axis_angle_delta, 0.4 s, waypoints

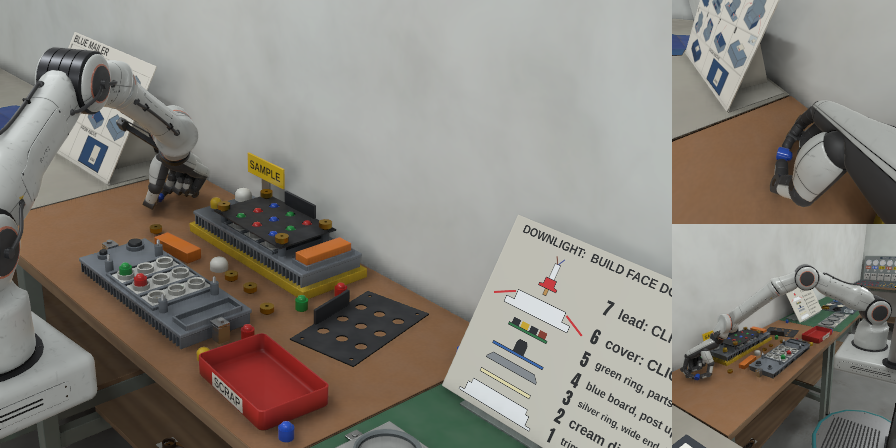R 715 508 8, -18 35 -92, 89 46 0, 8, tips 25 45 154, 26 85 156, 9 63 92, -14 59 82, -31 58 75. Base. Camera -460 -1275 909, 64 65 -41, 72 -69 1

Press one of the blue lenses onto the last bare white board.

position: 0.1 -0.4 0.4; rotation: -0.84 -0.46 0.29 17.7; gripper: 0.0; thumb: 0.0 0.7 -0.2; index: 0.1 -0.6 -0.2; middle: 0.0 0.0 -0.2; ring: 0.0 0.2 -0.2; little: 0.0 0.1 -0.2
base: 0.0 0.0 0.0
